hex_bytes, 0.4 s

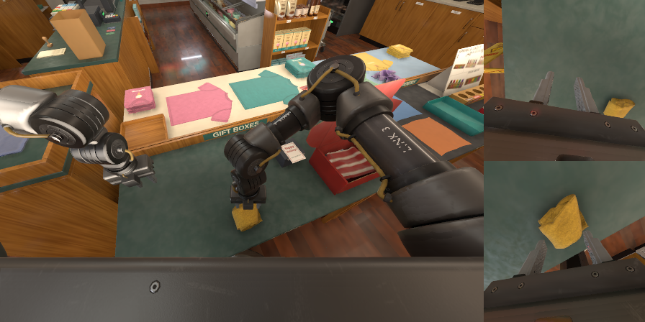R 23 578 214, 3 100 0, 100 -2 -2, 64. L -318 478 257, -5 99 14, 94 0 34, 36. Base. Head 0 54. Camera 1499, 0 81 58, 100 0 0

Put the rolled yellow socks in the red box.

74C6C18E27E980D4AE6B0800800800800800800ABE800800800800800
